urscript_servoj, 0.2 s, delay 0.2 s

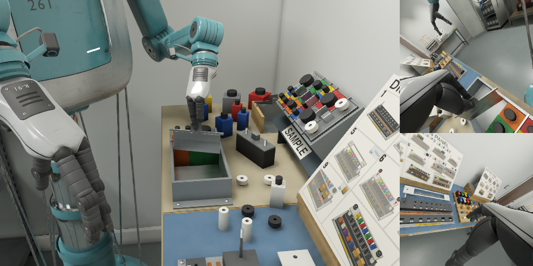R joints 31 26 -17 109 23 -93 23, 508 -254 272, 0 0 -100, 100 0 0, 96, tips 15 -12 123, 21 106 124, 4 106 125. L joints -6 25 -9 124 44 -80 -31, 324 177 147, -1 0 -100, -58 82 0, 0, tips 15 -38 124, 16 -52 126, 6 -44 64. Torso joints 503. Base. Camera 814 -390 512, -57 68 -46, 77 64 -1
servoj([0.5373, 0.4596, -0.2906, 1.9052, 0.3942, -1.6244, 0.3989]) # right
rq_move(0) # right
set_thumb([0.015, -0.012, 0.123]) # right
set_index([0.021, 0.106, 0.124]) # right
set_middle([0.004, 0.106, 0.125]) # right
servoj([-0.0964, 0.4292, -0.1550, 2.1690, 0.7739, -1.3890, -0.5373]) # left
rq_move(255) # left
set_thumb([0.015, -0.038, 0.124]) # left
set_index([0.016, -0.052, 0.126]) # left
set_middle([0.006, -0.044, 0.064]) # left
set_torso([0.503])
set_base([0.000, 0.000, 0.0000])

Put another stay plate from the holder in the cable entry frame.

servoj([-0.1361, 0.4153, -0.1580, 2.1259, 0.7395, -1.3182, -0.5545]) # left
set_thumb([0.017, -0.045, 0.122]) # left
set_index([0.017, -0.045, 0.123]) # left
set_base([0.000, 0.000, 0.0003])
